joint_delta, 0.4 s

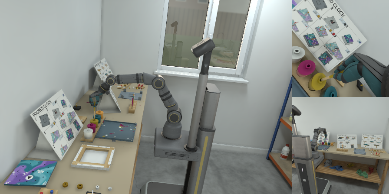R joints 2 24 8 74 -3 45 -1, 613 52 994, 0 0 -100, 99 11 0, 0, tips 13 30 105, 17 41 105, 4 43 106. Torso joints 446. Base. Camera 225 1513 1625, 3 -94 -34, -99 -6 9

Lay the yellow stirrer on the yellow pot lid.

R500501500508500491500501t500505498i500499500m500497498 B500500500
